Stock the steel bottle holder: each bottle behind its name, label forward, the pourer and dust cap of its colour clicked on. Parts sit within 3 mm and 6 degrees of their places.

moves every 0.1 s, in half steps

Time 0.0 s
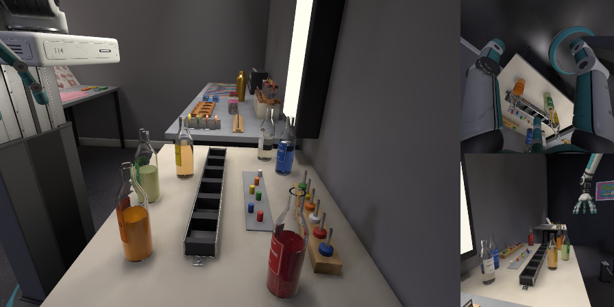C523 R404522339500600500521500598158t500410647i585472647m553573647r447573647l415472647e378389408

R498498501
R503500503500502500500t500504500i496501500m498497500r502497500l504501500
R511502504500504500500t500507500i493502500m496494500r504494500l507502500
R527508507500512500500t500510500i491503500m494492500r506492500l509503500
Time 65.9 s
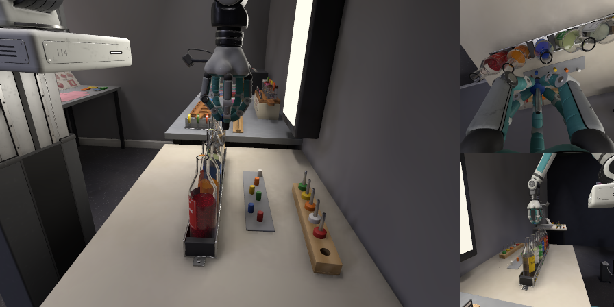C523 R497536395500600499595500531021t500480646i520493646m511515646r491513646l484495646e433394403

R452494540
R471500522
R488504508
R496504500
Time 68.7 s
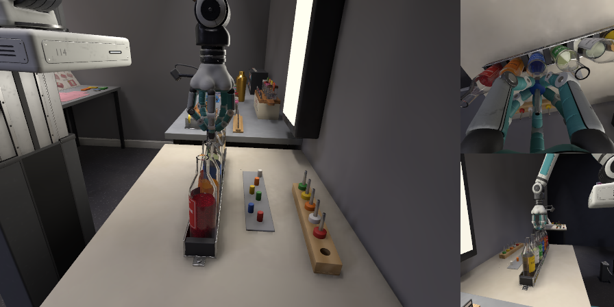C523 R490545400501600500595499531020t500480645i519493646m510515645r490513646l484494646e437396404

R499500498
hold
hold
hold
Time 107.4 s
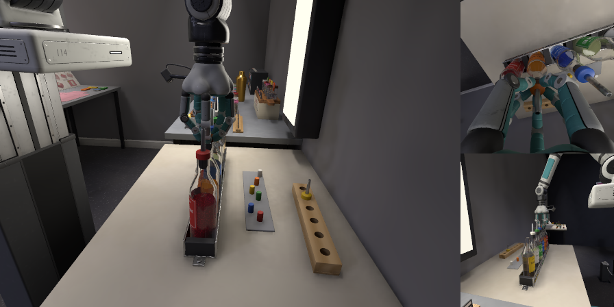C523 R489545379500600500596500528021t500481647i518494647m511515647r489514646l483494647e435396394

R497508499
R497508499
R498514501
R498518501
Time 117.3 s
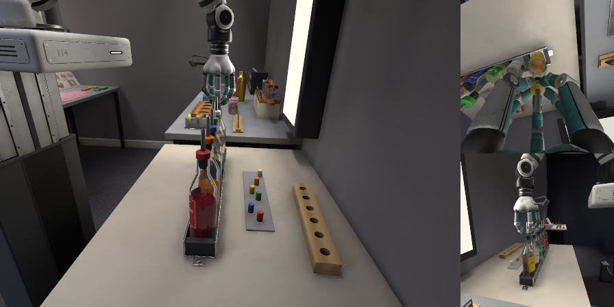C523 R491542463500600500596500528021t500481647i519494647m511515647r490514646l483495647e435399434

R497508499
R497508499i479505488m489480487
R497510497
R497510499
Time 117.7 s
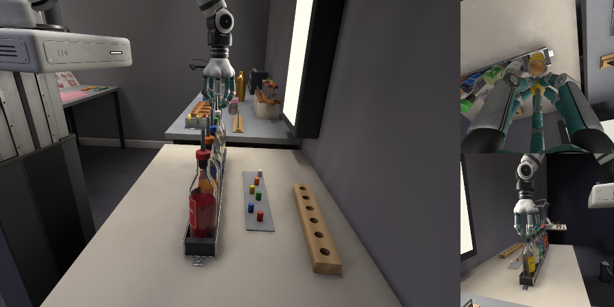C523 R491545463500600500596500528021t500481647i519494647m512515647r490514646l484495647e437401434

R497508499
R497512499
R497516499
R497520499i479507488m486482487
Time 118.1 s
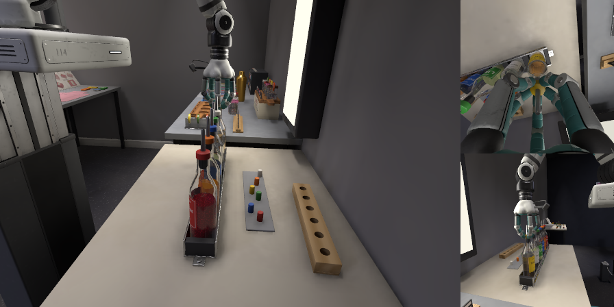C523 R491545463500600500596500528021t500481647i519493647m512515647r490514646l484495647e437401435

R497524499
R499498498
hold
R499500498
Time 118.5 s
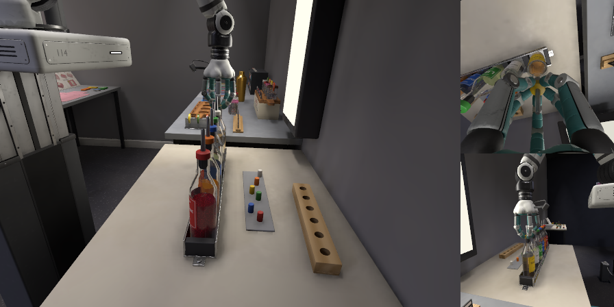C523 R492545464500600500596500528021t500481647i519494647m511515647r490514646l483495647e437401435

hold
hold
hold
R497496499t500508496i488504494m492489494r507491495l512504494
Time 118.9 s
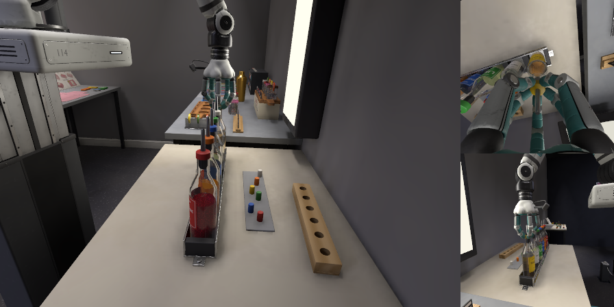C523 R491545463500600500596500528021t500481647i519494647m511515647r490514646l483495647e437401435

Rt500501500i499500500m499499500r501499500l501500500
R497492499t500499500i501500500m500501500r500501500l499500500
R497490497
R497484497t500499499i500500499m500500499r500500499l500500499
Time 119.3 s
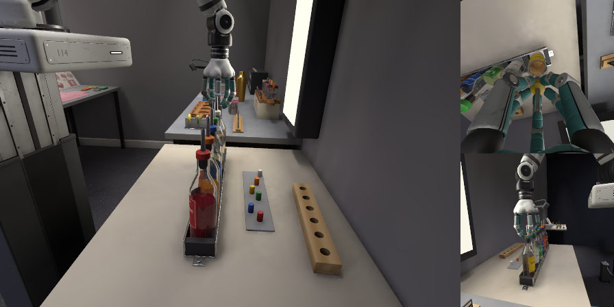C523 R491544463500600500596500528025t500479647i521493647m512517648r489516647l481494648e436400434

R497472499i501500499m501500499r499500499l500500499
R500444496t500496499i504499499m503503499r497503499l496498499
R510424489t500493500i507498500m505506500r495506500l491497500
R533434472t500494500i505498500m504505500
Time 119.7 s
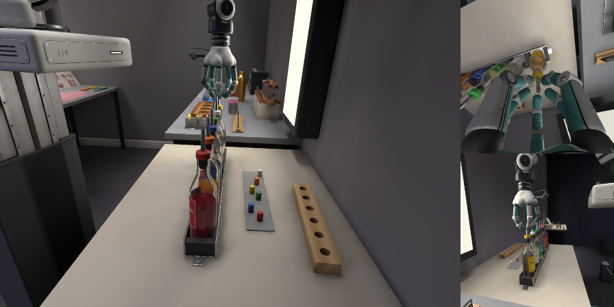C523 R493533462500600500596500528031t500476646i523493646m514519647r487518646l479493647e431395431

R556462454r497504501l495498500
R568506447
R568544447
R564562449
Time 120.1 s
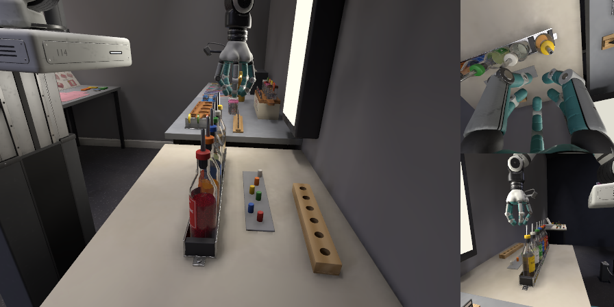C523 R507534452500600500596500528039t500472646i526492646m516522647r484521646l474491647e438399427

R561566450
R555572453r500501500
R553578456
R547584463
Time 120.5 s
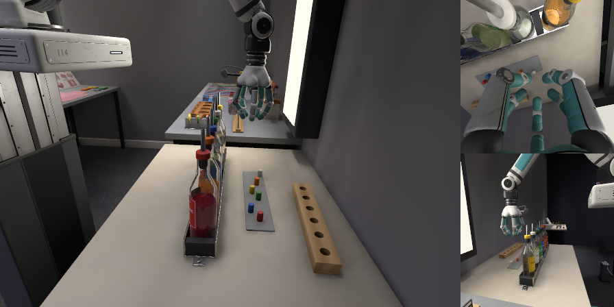C523 R520550442499600500596501528039t500472646i526492646m516522647r484522646l474491647e453412425

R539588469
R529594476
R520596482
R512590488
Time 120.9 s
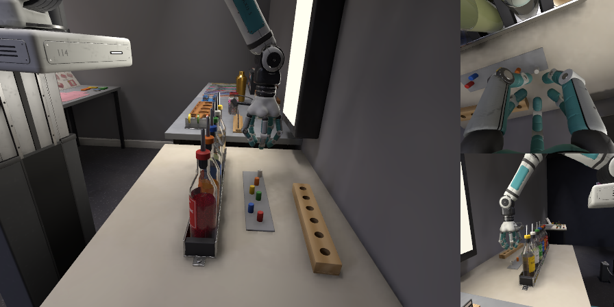C523 R528571436499600500596501528039t500472646i526492646m516522647r484522646l474491647e465429424

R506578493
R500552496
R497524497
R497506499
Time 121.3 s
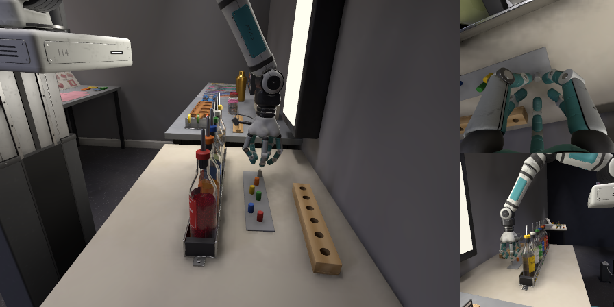C523 R529584436500600500596500528039t500472646i526492646m516522647r484522646l474491647e469439424

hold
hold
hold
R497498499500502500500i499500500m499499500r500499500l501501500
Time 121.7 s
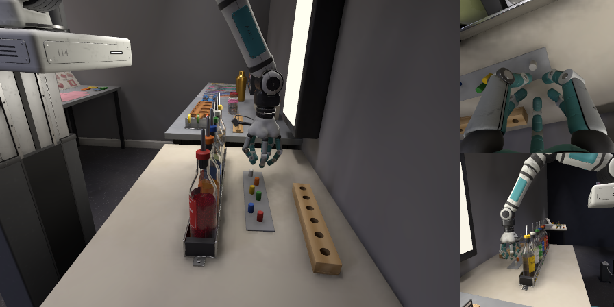C523 R529584436500600500596500528039t500472646i526492646m516522647r484522646l474491647e469439424

R493498499500508500500t500504499i494502498m496494498r503495498l506502498
R488498499500518500500t500501500i499500500m499499500r500499500l501501500
R484496499502526499500t500502500i497501499m497497499r502497499l504501499
R480496500502526499500t500500501i502500501m501502501r499501501l498500501
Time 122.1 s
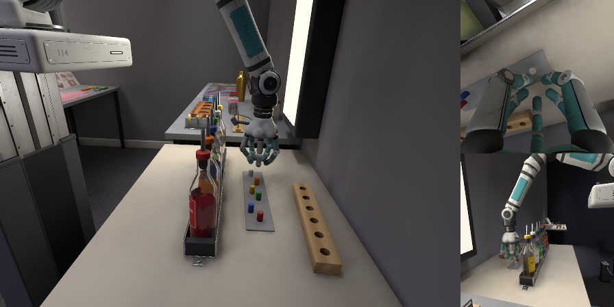C523 R526584436500600500599500513033t500474646i523492646m514519646r486520646l477493646e469438424

R478498499500524500500
R478498501500514500500
R480498500m501501500
R488498499
